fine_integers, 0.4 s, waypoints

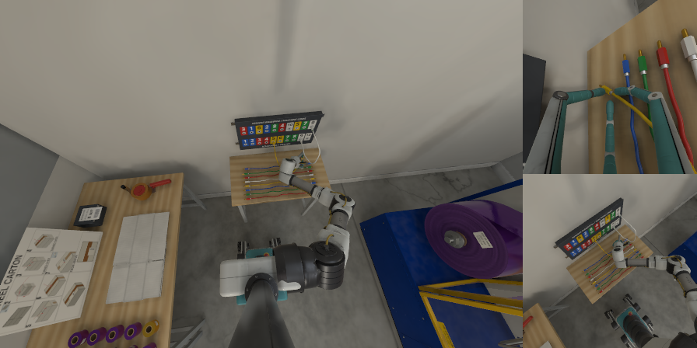R 695 -355 19, 53 -51 -68, -49 47 -73, 21, tips 0 -17 199, 15 8 200, -15 9 200. Base. Camera 45 -14 1136, 44 -4 -90, -9 -100 0
69486,-35547,1877,-10303,24169,-10508,2148,0,-1711,19929,1490,836,19969,-1482,877,19974,0,0,0

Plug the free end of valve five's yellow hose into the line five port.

68819,-35066,1222,-10298,24177,-10502,2169,0,-1707,19932,1497,878,19947,-1522,908,19956,-19,-1,-1
